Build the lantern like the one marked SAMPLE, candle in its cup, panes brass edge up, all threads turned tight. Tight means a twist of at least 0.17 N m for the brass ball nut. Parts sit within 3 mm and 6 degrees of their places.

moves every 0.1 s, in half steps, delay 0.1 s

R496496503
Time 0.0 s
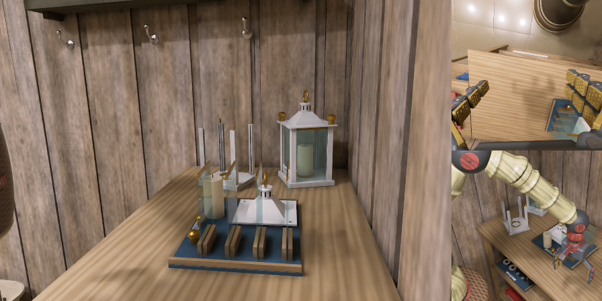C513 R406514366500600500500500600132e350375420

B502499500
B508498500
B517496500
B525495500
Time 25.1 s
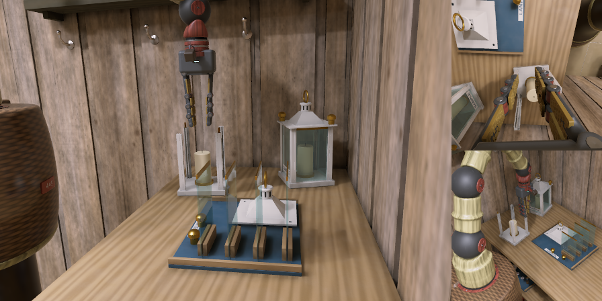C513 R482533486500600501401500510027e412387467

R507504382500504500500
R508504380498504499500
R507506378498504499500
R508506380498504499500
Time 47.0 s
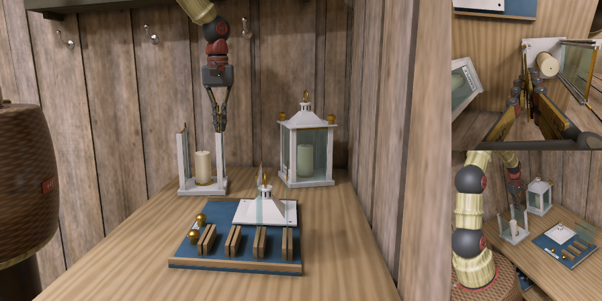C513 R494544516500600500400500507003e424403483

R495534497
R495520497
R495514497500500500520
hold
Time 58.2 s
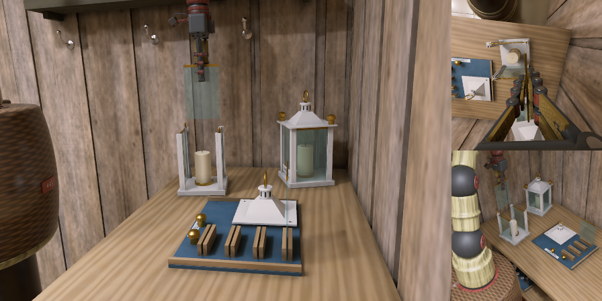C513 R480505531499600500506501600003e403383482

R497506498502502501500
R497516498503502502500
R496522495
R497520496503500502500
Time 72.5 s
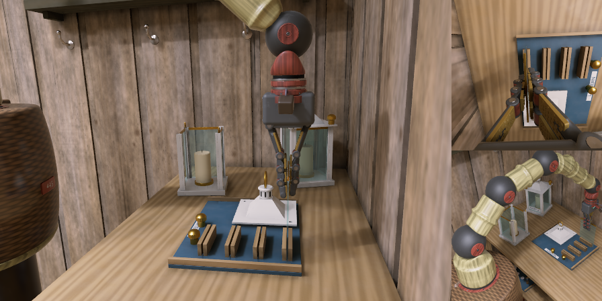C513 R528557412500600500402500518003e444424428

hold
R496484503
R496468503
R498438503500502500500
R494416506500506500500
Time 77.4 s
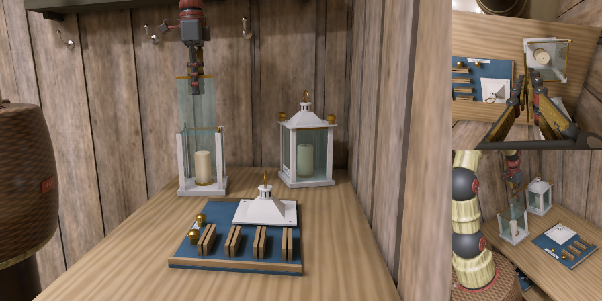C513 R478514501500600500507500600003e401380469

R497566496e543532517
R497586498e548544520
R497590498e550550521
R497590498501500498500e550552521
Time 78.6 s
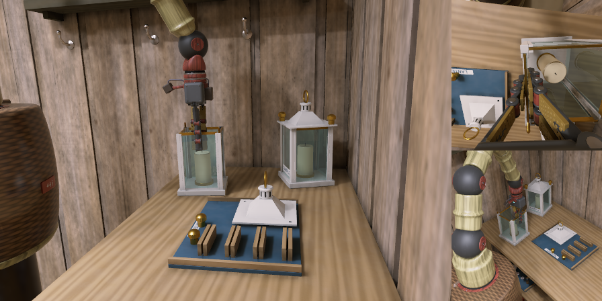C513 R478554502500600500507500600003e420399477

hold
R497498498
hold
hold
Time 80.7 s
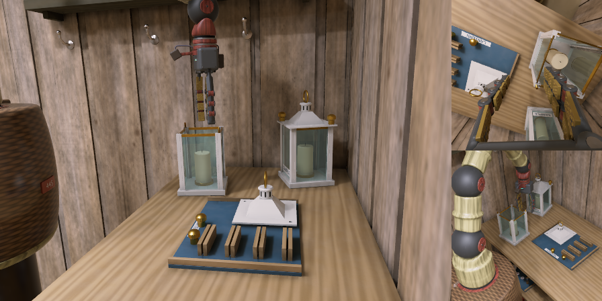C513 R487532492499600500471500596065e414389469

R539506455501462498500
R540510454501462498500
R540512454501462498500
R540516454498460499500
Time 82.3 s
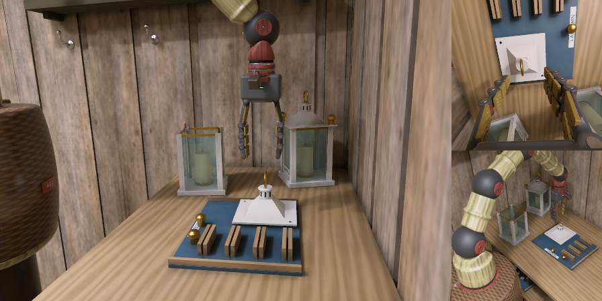C513 R520550457499600501402498522065e439412452

R505518491
R499506497
hold
R497496498500500500500
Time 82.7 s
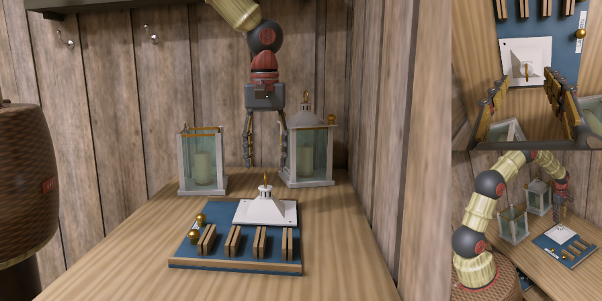C513 R522554455500600500402500518065e441416451

hold
hold
R499510497
R497524498
R497548498
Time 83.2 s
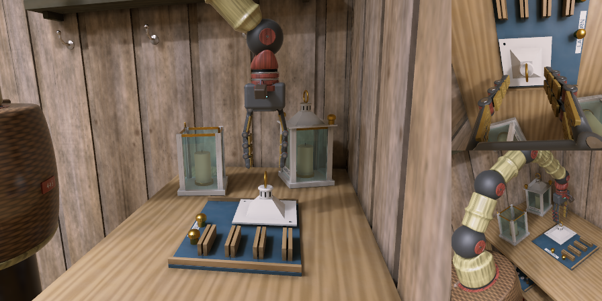C513 R522555455500600500402500518065e442416451

R497560498
R497560498
R497544498499498497464
R497528498
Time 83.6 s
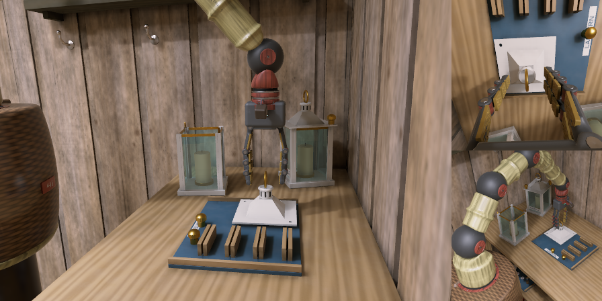C513 R522566455499600500402499518065e445424451

R497518498
hold
R499500497
hold
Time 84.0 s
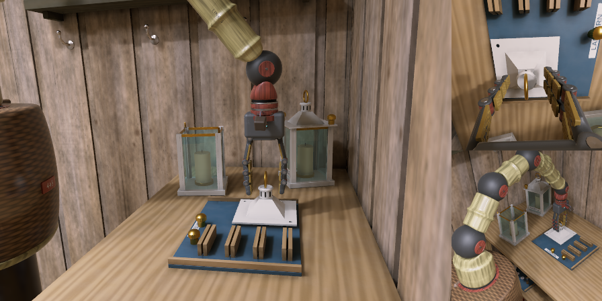C513 R522571455500600500402500517063e447427452

hold
hold
hold
hold
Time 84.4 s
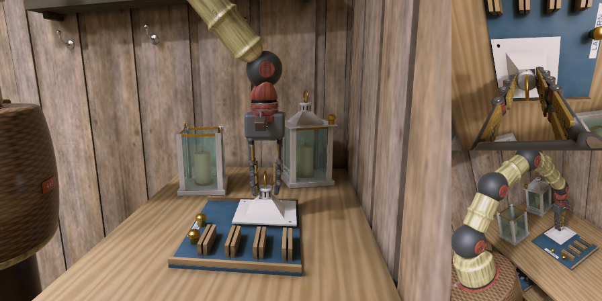C513 R522571455500600500402500517036e447427451

R498482499
R498466499
R496436503500500500490
R488412505
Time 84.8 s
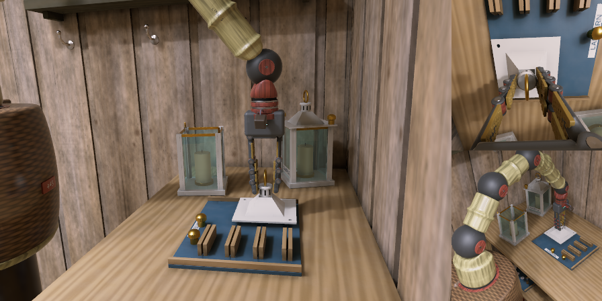C513 R522569455500600500402500518036e446425452

R477394517500498500500
R465390529500496500500
R455394539
R450398543501494503500
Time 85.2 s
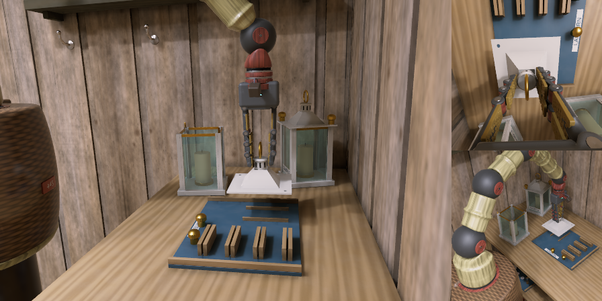C513 R518551458501600500401501516036e438411453

R448402547501494503500
R446404550502494501500
R445410556502496501500
R443416564502494501500
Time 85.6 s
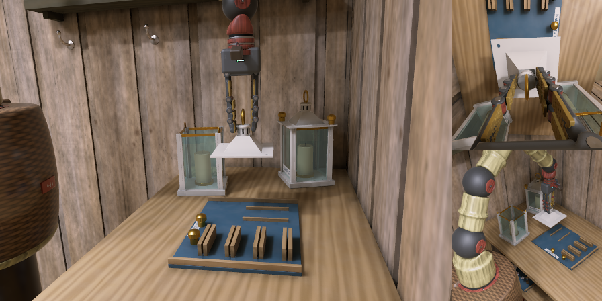C513 R508532468501600500401501513036e426396457

R445432577499494502500
R450446589499494502500
R455462592
R462472584502496501500
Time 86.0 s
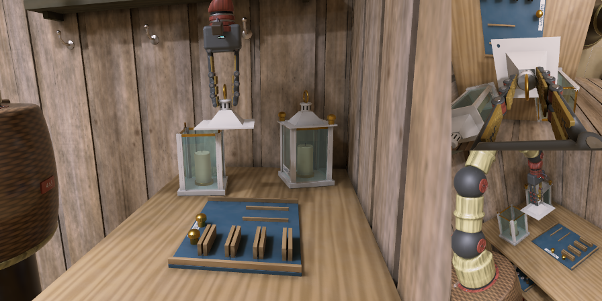C513 R498518483500600499400500509036e415387464

R467486566
R474500550
R483508530502498501500
R492510514
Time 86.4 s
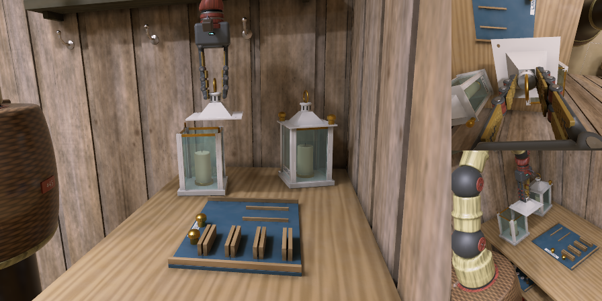C513 R491516498500600499400500507036e410385469

R496506503
hold
hold
hold
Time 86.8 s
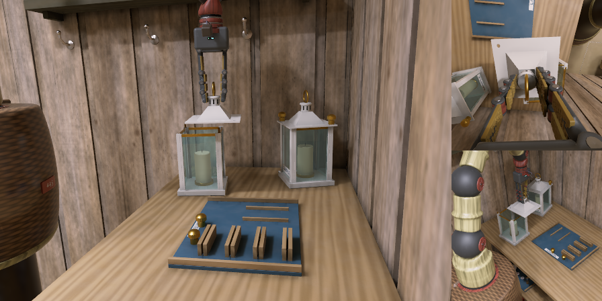C513 R491518500499600500400499506036e411386471

hold
R491496508
R481498521
R465500542
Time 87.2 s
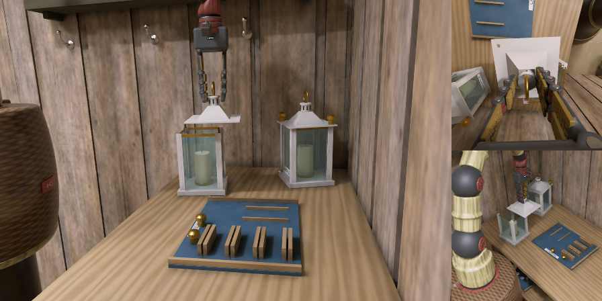C513 R490518501500600500400500506036e411386471

R454502557
R452504560
R459506553500498500500
R474508534
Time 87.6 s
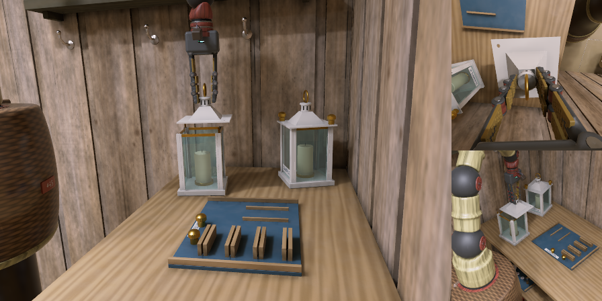C513 R483519511500600499400500507036e407385476

R484510516500500500500
R493514505
R496516500
R497518498
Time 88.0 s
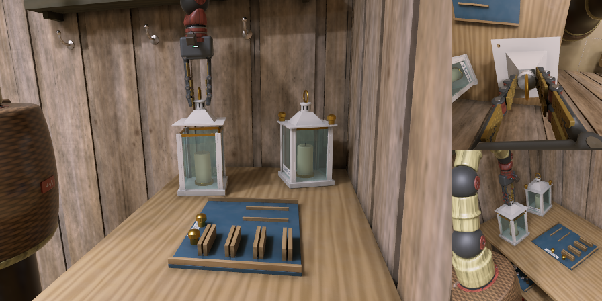C513 R479522517500600499400500506036e407386479

R497518498
R497516498
R497514496
hold
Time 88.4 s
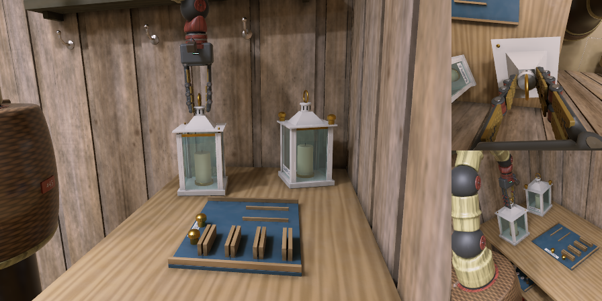C513 R479527517500600499400500506036e409388480

hold
R497500496500500500524
hold
hold
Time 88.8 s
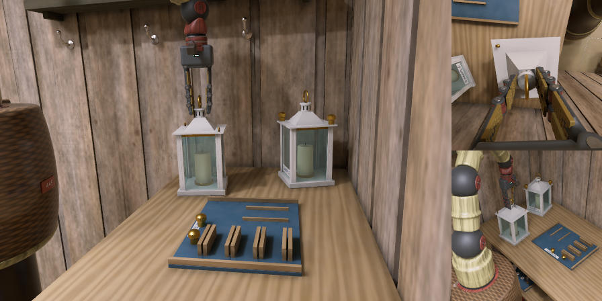C513 R479528517500600499400500506036e409389480

hold
hold
hold
hold
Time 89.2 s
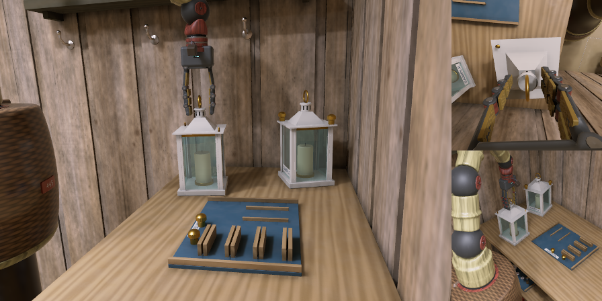C513 R479529516500600499400500506059e410389480

hold
R498494499
R498484499
R498470499
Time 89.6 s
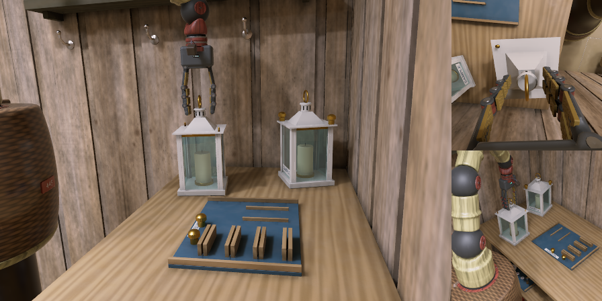C513 R479528517500600499400500506060e410389480

R497444496
R497426496500500500484
R498420495
R498434492500498500500
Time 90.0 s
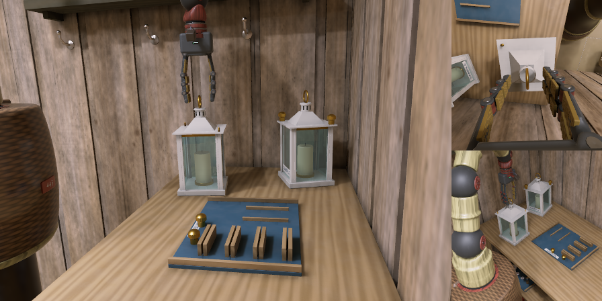C513 R479517516500600499400500506060e406385478

R499458481500492500500
R501484466500486500500
R499518444500482500500
R501542429500478500500
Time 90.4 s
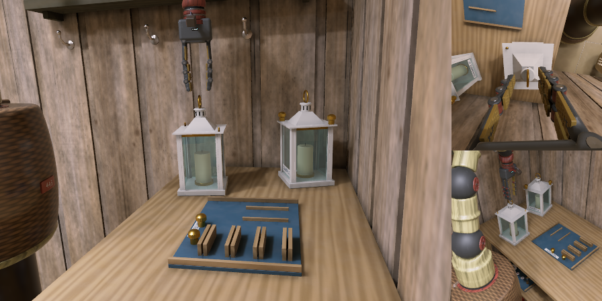C513 R479511512500600499400500499044e402381474

R500560418500476500500
R501568413500474500500
R499572412500474500500
R499572412500474500500
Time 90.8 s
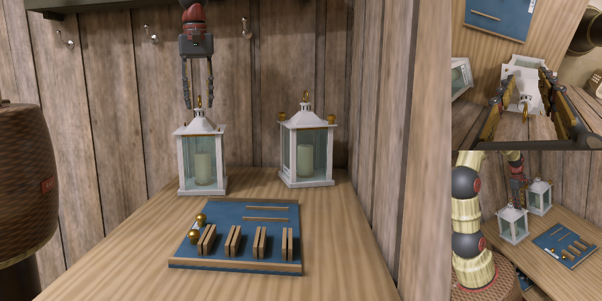C513 R480524496500600500402500482044e406383470

R499572412500476500500
R501572413500476500500
R501574413499476497500
R500576415499476497500
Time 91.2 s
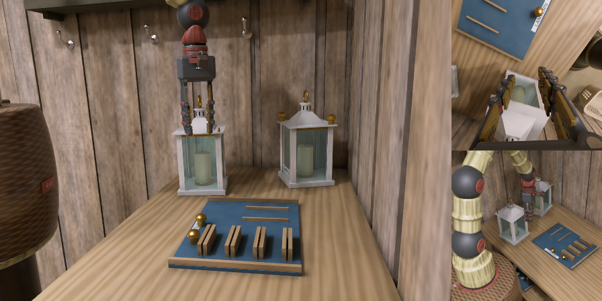C513 R481539479499600501406500466044e413389463

R500576415498476499500
R501574416500476500500
R502574414500476500500
R501572413499476497500
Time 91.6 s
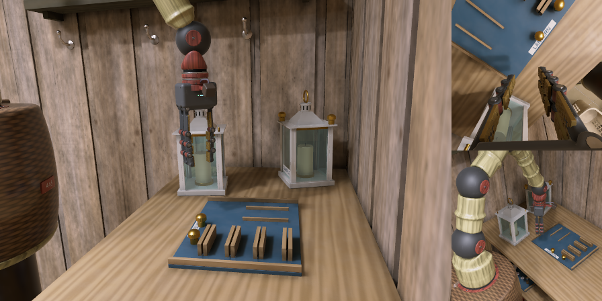C513 R482555462500600501413500450044e422397456

R500566419499478497500
R501560429499480497500
R501554445498486499500
R500546463498492499500
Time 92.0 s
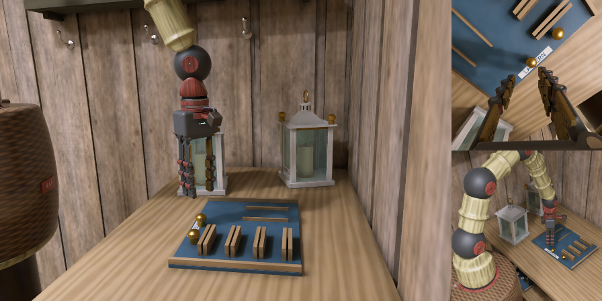C513 R482569446500600501422501438044e430407447

R500530479498496499500
R498520492
R499508497
hold
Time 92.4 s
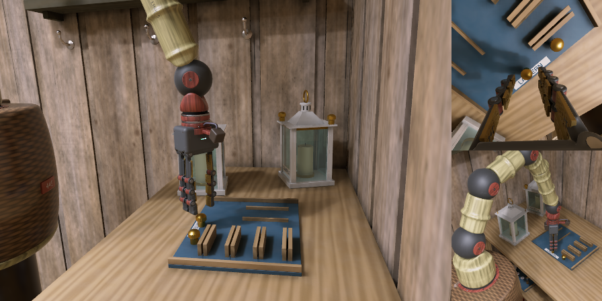C513 R482575443500600500423500436044e433413444

hold
hold
R498506499
R498516499
R498524499
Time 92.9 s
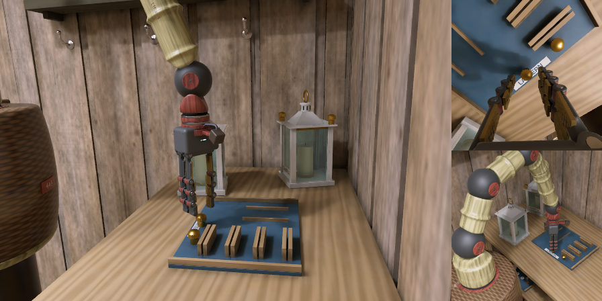C513 R482576443500600500423500436044e434413444

R500524500500500500472
R498520499
R498512499
R498504499
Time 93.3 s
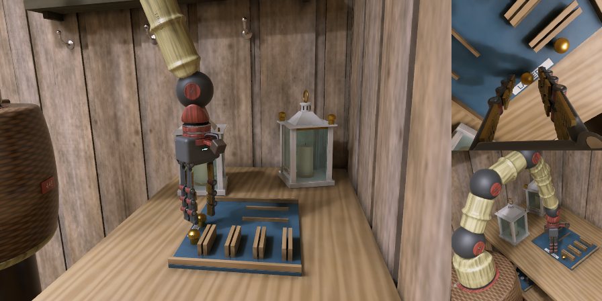C513 R483581443500600500423500436044e436418444

R497500498
hold
hold
hold
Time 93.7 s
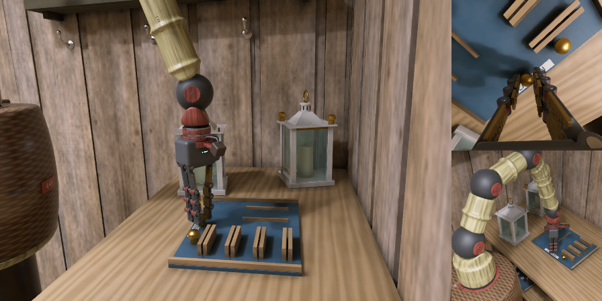C513 R483582443500600500423500436024e437418444

hold
hold
R498484499501500498490
R498470499
R498444503500496500500
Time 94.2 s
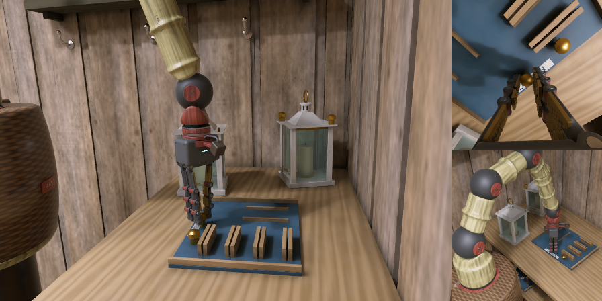C513 R483581443500600500423500436023e436418444

R500422512500492500500
R506412531500480500500
R508416551500470500500
R511426566499462502500
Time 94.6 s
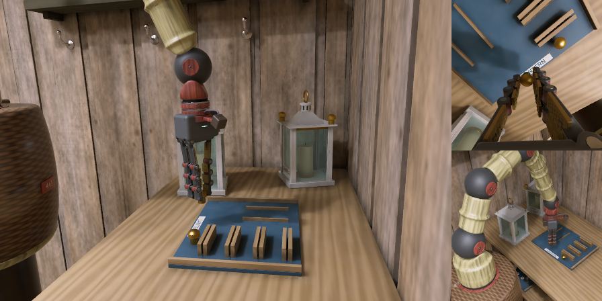C513 R483567447501600500430501429023e430408446

R513432574499462502500
R512436576502462501500
R513436579502462501500
R513436579502460501500
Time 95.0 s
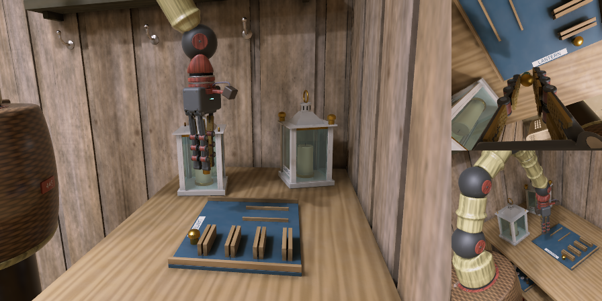C513 R486553462501600500450500413023e425400454

R513438579502462501500
R513442579503462499500
R513444579503462499500
R513444579502462501500
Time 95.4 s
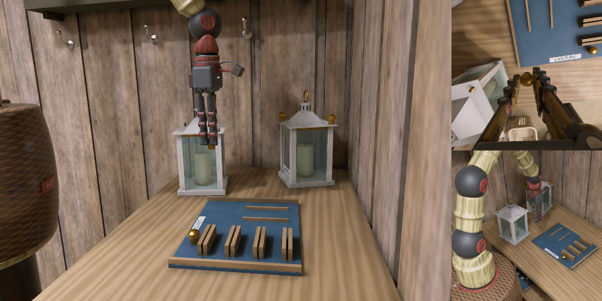C513 R489542478500600500476500403023e420395462

R513442579500464500500
R511446570500468500500
R510452560502472501500
R507466548502478501500
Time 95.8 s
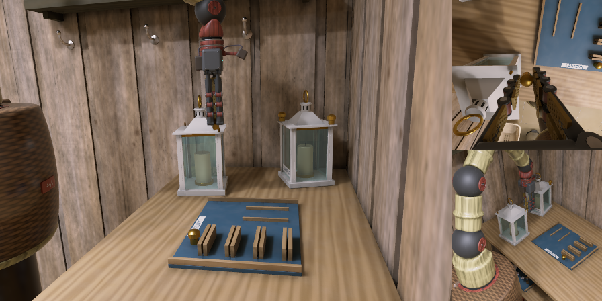C513 R492532494500600499499499400023e417392469

R505482535503484499500
R502500522501490498500
R500508509
hold
